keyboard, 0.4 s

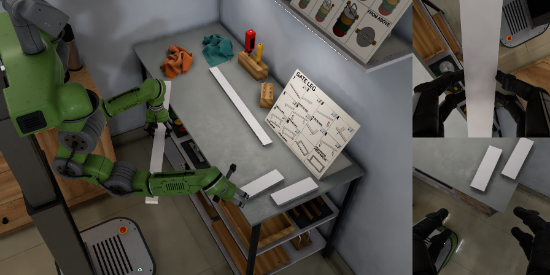R 77 1273 908, 27 87 42, 84 0 -55, 100, tips 18 -58 146, 18 58 147, -18 58 147, -18 -58 147. L -214 1324 1267, 0 100 0, -100 0 3, 38, tips 19 25 145, 18 -29 146, -18 -28 146, -18 26 145. Base. Camera 1463, -1 73 68, 100 1 0

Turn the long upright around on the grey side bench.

L> e29 x15
